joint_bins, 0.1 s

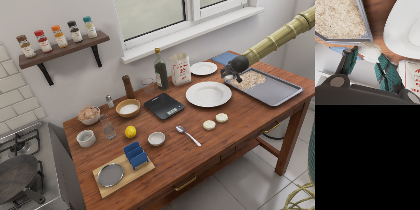R joints 50 86 97 119 18 76 115, 578 -659 951, 41 -65 -64, 85 53 1, 54. Torso joints 826. Base. Camera 292 495 1632, 48 -64 -60, -85 -49 -16

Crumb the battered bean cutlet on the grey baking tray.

127 134 125 128 128 125 133 123 128 128 128 128
